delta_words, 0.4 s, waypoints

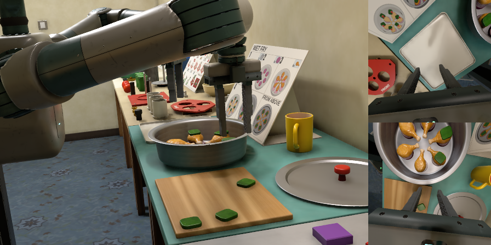R 105 282 1041, 0 100 0, 97 0 24, 52. L -47 278 1527, 0 100 0, -33 0 -95, 64. Base. Camera 391, -2 24 97, 100 7 0

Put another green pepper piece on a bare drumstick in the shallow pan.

R down 10 near 80 cw 45 L near 1 tipaway 0 close 1 B500500500
